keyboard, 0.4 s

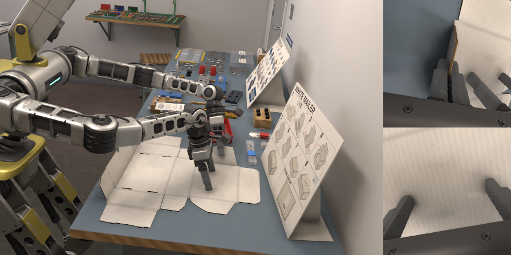R 102 660 1045, 31 95 -4, -13 0 -99, 100. L 144 641 1174, 19 84 -51, -12 -50 -86, 2. Base. Camera 677, 3 43 90, 100 -7 0

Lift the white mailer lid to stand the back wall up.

R> a58 r25 L> a1 r1 x2
